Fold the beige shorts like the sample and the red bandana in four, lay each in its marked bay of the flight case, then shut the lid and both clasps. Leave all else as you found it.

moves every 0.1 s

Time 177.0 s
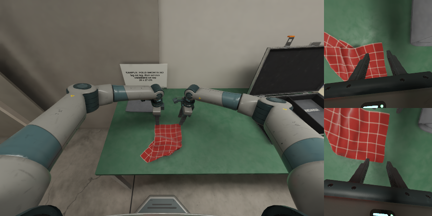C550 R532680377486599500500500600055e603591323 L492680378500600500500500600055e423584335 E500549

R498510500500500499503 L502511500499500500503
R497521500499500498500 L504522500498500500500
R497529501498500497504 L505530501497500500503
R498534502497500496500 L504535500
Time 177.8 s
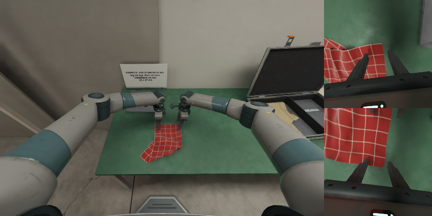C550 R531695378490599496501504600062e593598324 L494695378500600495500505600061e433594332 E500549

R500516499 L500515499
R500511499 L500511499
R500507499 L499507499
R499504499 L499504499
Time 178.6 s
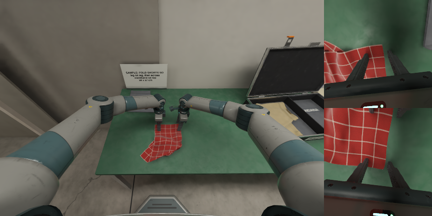C550 R531701379491600496501504600061e591601324 L494701379500600496500504600061e436596332 E500549

R499502497499500500495 L499502497499500500495
R499502496499500500489 L499502496499500500489
R499501494 L499501494
R499501492499500500494 L499501493499500500495
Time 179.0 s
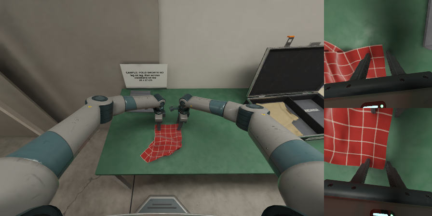C550 R531701378491600496501504600045e591601324 L494701378500600496500504600046e435596332 E500549

R499501491498500500500 L499501492498500500500
R499501491498500500492 L499501491498500500494
R499501491 L499501491
R499501491497500501496 L500501491497500500490
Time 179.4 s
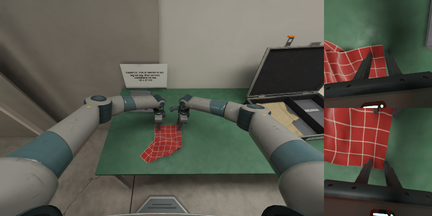C550 R531701377492600496501504600038e592601323 L494701377500600496500504600041e434596331 E500549

R499501492 L500501492
R499501492497500501495 L500501493497500500497
R500501492497500500500 L500501492
R500501492497500500492 L500501491497501500494
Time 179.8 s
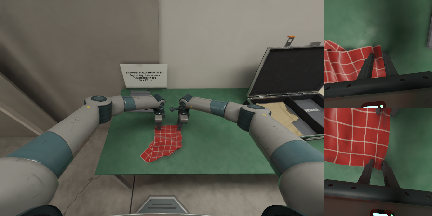C550 R530701376491599494501506600023e592601323 L494701376500600494500506600023e434596331 E500549

R500501491497500500500 L500501491497501500500
R499501492497500500500 L500501492
L500501493497500500500
hold
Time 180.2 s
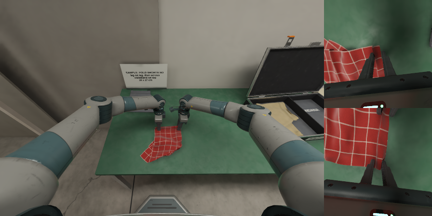C550 R530701375491599492501508600023e592601323 L494701375500600492500508600023e434597331 E500549

hold
R500502495498500500503
hold
hold
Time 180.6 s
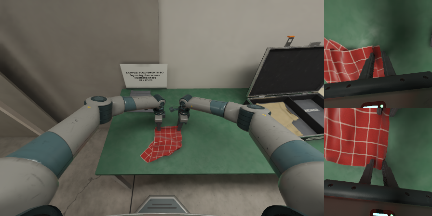C550 R530701374491599492501508600026e592601323 L494701375500600492500508600023e434597331 E500549

R500502497499500500497
hold
hold
hold
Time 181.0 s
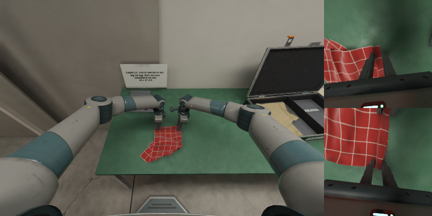C550 R531701374491599492501508600023e592601323 L494701375500600492500508600023e434597331 E500549

R499502495498500500495 L500502495498500500495
R499502494497500500490 L500502494497500500490
L500502493497500500490
hold
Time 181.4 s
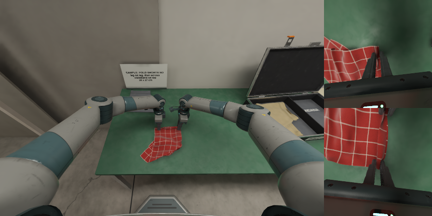C550 R531701374491599490501510600014e591601323 L494701374500600490500510600013e435597331 E500549

R499501496498500500495 L500501495498500500496
hold
R500501497499500500497 L500502496499501500494
L499502497499501500494
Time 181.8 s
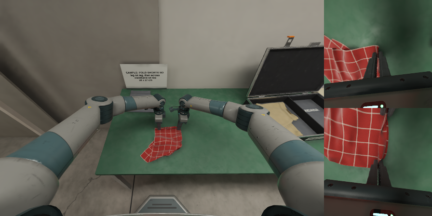C550 R530701373491599489501511599004e591601324 L494701374500599489500511599008e435597332 E500549

R500502499500500500503 L499504497
R500501499500500500495
hold
hold
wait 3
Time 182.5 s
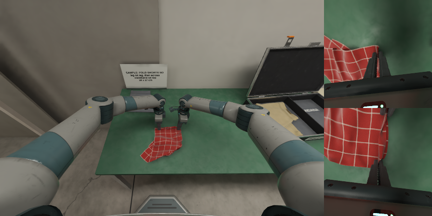C550 R530701374491599489501511599003e591601324 L494701374500599489501511599008e435597332 E500549

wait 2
R500500499 L499503497
R500499499 L499501497
R500495499 L499498497
R500490499 L499493498
R500485500 L499488499
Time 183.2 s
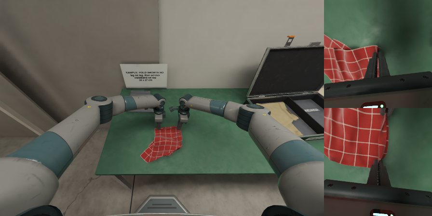C550 R530700373491599489501511599003e591601324 L494700373500599488501512599006e435597331 E500549

R500481500 L499483499
R500477498501500500500 L499478498502500500500
R500474496502500500500 L499475496502500500495
R500471493503500500500 L499471492503500500500e485482506
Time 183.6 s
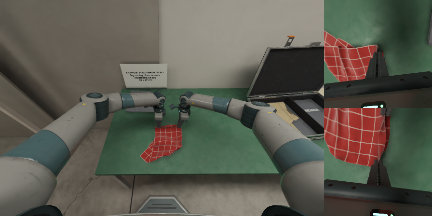C550 R530693373491599490501510600003e594597324 L494693372500600490501510599002e431593332 E500549

R500468489503500500500 L499467490503500500500
R500465487503500500500 L500464486503500500500
R499464485 L499464485503500500500
R499469486502500500500 L499470486
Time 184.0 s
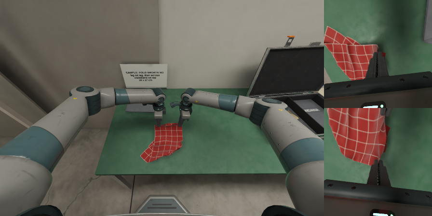C550 R530682369491599494501506600003e601593323 L494683369500600494501506600002e424587334 E500549

R500477488 L499477489
R500486493 L499486492
hold
hold
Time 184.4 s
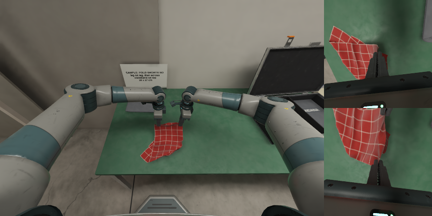C550 R530678367491599495501506600003e604590323 L494678367500600494501506600002e421584335 E500549

hold
hold
R501500498 L502501499501500500500
R504503499501500501500 L504504499
R508509499 L510509499
